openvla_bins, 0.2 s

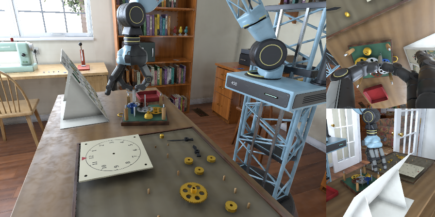R -120 -76 843, -2 93 37, -99 -6 8, 6, tips 0 -17 158, 30 97 176, 0 12 160, -30 95 176. Base. Camera 396, 2 -93 -38

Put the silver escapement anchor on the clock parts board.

134 132 97 130 124 125 0 128 128 128 128 128 128 128 128 128 128 128 128 128 128 128
